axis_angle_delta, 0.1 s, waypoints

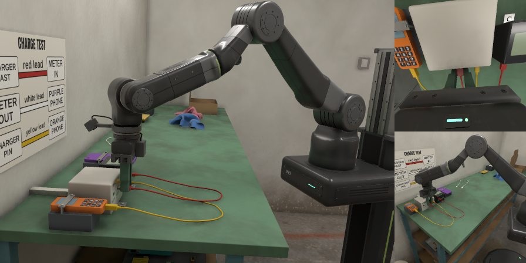R 739 79 54, 0 0 -100, -34 -94 0, 16. Base. Camera 849 893 368, -32 -92 -21, -95 32 6

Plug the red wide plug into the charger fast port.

position: 1.3 -0.4 0.0; rotation: -0.08 -0.61 0.79 0.7; gripper: 0.0
base: 0.0 0.0 0.0
